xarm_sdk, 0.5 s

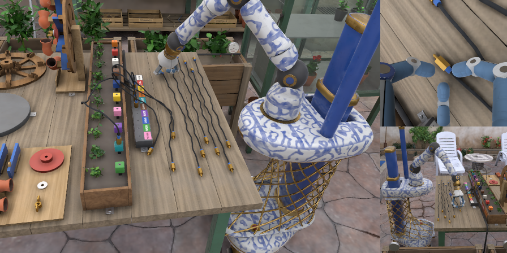R 463 -418 27, 10 -55 -83, -15 82 -56, 27, tips 0 -21 132, 19 11 133, -18 10 133. Base. Camera 703 930 805, -22 -74 -63, -97 22 9
arm.set_servo_cartesian([462.8, -417.9, 26.7, -146.2, -0.1, -169.9])
arm.set_gripper_position(159)
arm.move_thumb(0.0, -21.4, 132.5)
arm.move_index(18.5, 10.6, 132.6)
arm.move_middle(-18.4, 10.3, 133.0)
base.move(0.0, 0.0, 0.0)

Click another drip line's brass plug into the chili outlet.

arm.set_servo_cartesian([485.0, -431.8, 14.1, -154.9, 0.2, -167.9])
arm.set_gripper_position(162)
arm.move_thumb(0.0, -21.5, 132.5)
arm.move_index(18.6, 10.6, 132.5)
arm.move_middle(-18.5, 10.3, 132.9)
base.move(0.1, 0.0, 0.0)
